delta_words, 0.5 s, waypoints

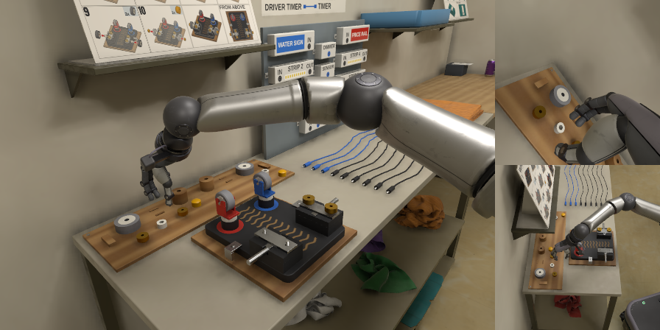R -192 323 591, 2 100 -1, -77 2 64, 36, tips 13 15 105, 20 63 105, 5 63 105, -8 34 56. Base. Camera 426, -2 40 92, 100 5 0

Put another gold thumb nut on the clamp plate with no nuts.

R left 54 down 60 near 5 ccw 20 tipleft 1 open 1t500500500i500500499m500500500r500500500 B500500500
